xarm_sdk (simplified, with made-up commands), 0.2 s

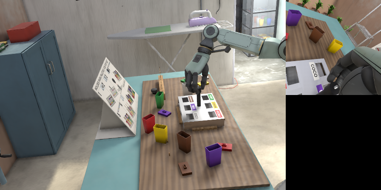R 570 -275 153, 0 -2 -100, 87 49 0, 30, tips 19 31 148, 31 81 150, 8 80 149, -13 48 80. Base. Camera 986 843 724, -12 -89 -44, -97 19 -12
arm.set_servo_cartesian([570.2, -275.1, 152.9, -179.8, 0.9, 119.1])
arm.set_gripper_position(222)
arm.move_thumb(19.5, 31.3, 148.1)
arm.move_index(30.7, 80.6, 149.5)
arm.move_middle(7.7, 80.4, 149.4)
arm.move_ring(-13.4, 48.2, 79.7)
base.move(0.0, 0.0, 0.0)

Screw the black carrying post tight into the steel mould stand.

arm.set_servo_cartesian([570.7, -275.6, 152.9, -179.8, -0.1, 140.6])
arm.set_gripper_position(220)
arm.move_thumb(18.8, 30.5, 148.1)
arm.move_middle(7.6, 80.5, 149.4)
arm.move_ring(-13.4, 48.2, 79.8)
base.move(0.1, 0.0, 0.0)
